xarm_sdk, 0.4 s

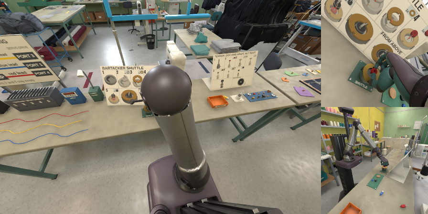R 522 125 64, 0 0 -100, 100 -1 0, 7, tips 18 31 107, 18 61 108, 6 45 62, -10 43 56, -22 41 51. Camera 17 139 675, 62 -13 -78, -21 -98 0
arm.set_servo_cartesian([521.7, 125.3, 64.3, 179.8, 0.0, 89.3])
arm.set_gripper_position(64)
arm.move_thumb(17.6, 31.0, 106.6)
arm.move_index(17.9, 61.3, 108.2)
arm.move_middle(6.3, 45.3, 62.4)
arm.move_ring(-9.9, 43.1, 55.6)
arm.move_little(-21.8, 41.5, 50.7)

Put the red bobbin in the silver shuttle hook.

arm.set_servo_cartesian([521.1, 124.8, 60.2, 180.0, 0.9, 89.4])
arm.set_gripper_position(0)
arm.move_thumb(18.1, 34.9, 103.9)
arm.move_index(19.0, 55.0, 105.6)
arm.move_middle(6.3, 45.3, 62.3)
arm.move_ring(-10.1, 43.4, 55.4)
arm.move_little(-21.4, 41.5, 50.6)
